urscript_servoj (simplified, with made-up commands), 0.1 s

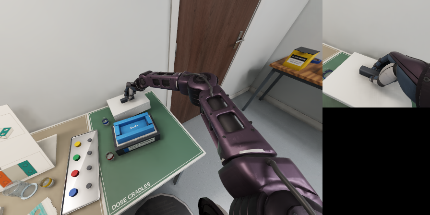R joints 90 17 -108 59 107 -30 30, 656 35 111, -12 46 -88, 97 26 0, 13, tips 12 27 104, 20 52 105, 4 52 105, -8 34 52, -17 33 47. Torso joints 628. Base. Camera 131 -22 550, 66 -18 -73, -26 -96 0
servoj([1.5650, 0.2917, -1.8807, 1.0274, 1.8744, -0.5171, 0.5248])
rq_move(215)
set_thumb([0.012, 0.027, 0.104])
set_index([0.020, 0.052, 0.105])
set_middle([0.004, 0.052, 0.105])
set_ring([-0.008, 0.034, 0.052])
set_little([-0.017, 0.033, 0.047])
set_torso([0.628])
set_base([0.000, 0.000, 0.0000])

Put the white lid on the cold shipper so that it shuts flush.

servoj([1.6801, 0.3380, -1.8916, 1.1453, 1.8403, -0.5670, 0.6476])
rq_move(254)
set_thumb([0.015, 0.049, 0.095])
set_index([0.018, 0.040, 0.101])
set_middle([0.004, 0.043, 0.101])
set_little([-0.017, 0.033, 0.045])
set_base([0.000, 0.000, 0.0001])
